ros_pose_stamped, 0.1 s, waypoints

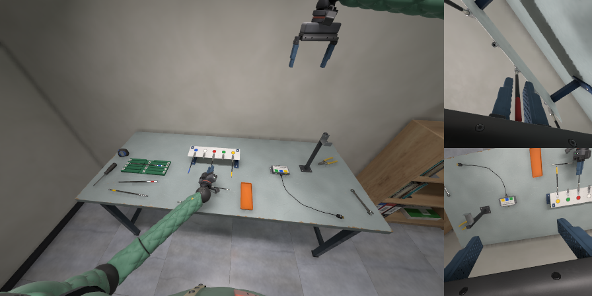R 800 -298 741, 0 0 -100, 0 100 0, 110. L 791 104 118, 99 -11 -7, 5 78 -62, 16. Camera 147 1 881, 74 3 -67, 4 -100 0
right_pose: {position: {x: 0.7998, y: -0.2984, z: 0.7409}, orientation: {x: -0.001, y: -1.000, z: 0.000, w: 0.001}}
right_gripper: {position: 0.1100}
left_pose: {position: {x: 0.7908, y: 0.1036, z: 0.1182}, orientation: {x: -0.203, y: 0.703, z: -0.263, w: 0.629}}
left_gripper: {position: 0.0164}

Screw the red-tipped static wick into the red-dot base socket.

right_pose: {position: {x: 0.8003, y: -0.2978, z: 0.7408}, orientation: {x: -0.001, y: -1.000, z: 0.000, w: 0.000}}
left_pose: {position: {x: 0.7906, y: 0.1043, z: 0.1184}, orientation: {x: -0.217, y: 0.696, z: -0.279, w: 0.624}}
left_gripper: {position: 0.0033}
